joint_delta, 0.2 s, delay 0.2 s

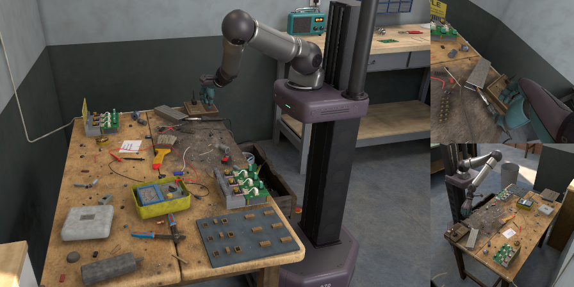R joints -21 66 -61 130 -27 -25 98, 368 -290 104, 10 -14 -98, 28 -95 16, 30, tips 15 23 125, 21 68 126, 4 69 126, -12 70 122, -28 72 109. Torso joints 692. Base. Camera 722 1245 714, -22 -86 -46, -97 25 -1

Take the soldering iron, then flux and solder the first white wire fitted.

R520578554445606636597496t500502500i500499500m500499500r500500500l500498500 B500500500
